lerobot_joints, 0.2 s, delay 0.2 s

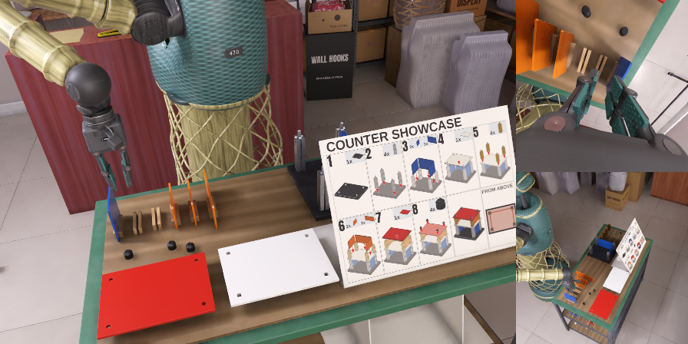R joints 157 60 9 123 -74 -62 41, 567 -435 940, 0 2 -100, -7 -100 -2, 24. Torso joints 612. Camera 1474 -425 1491, -78 29 -56, 39 92 -8
{"j1.pos": 156.9, "j2.pos": 60.4, "j3.pos": 9.1, "j4.pos": 123.0, "j5.pos": -73.5, "j6.pos": -61.8, "j7.pos": 41.0, "grip.pos": 21, "t1.pos": 611.8}

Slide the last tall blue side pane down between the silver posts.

{"j1.pos": 160.5, "j2.pos": 63.3, "j3.pos": 3.4, "j4.pos": 122.5, "j5.pos": -76.4, "j6.pos": -62.2, "j7.pos": 44.1, "grip.pos": 21, "t1.pos": 611.7}
